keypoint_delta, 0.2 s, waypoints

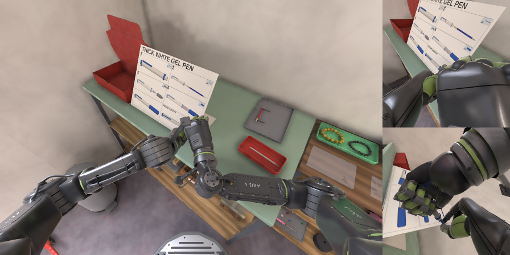R 31 417 382, 28 38 88, -55 -69 48, 0, tips 15 38 125, 16 55 126, 6 44 68, -10 41 60, -21 40 54. L 3 492 349, 64 74 18, 43 -16 -89, 0, tips 54 -100 78, 23 -46 56, 6 -44 53, -12 -42 46, -29 -42 45. Base. Head 0 49. Camera 570, 0 75 66, 100 0 0

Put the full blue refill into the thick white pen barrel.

R500500500t501505499i501495498m500500499r500501499l501500500 L500500500499500500499500500t500500500i500498499m500498500r500499499l500499499 B500500483 E500500
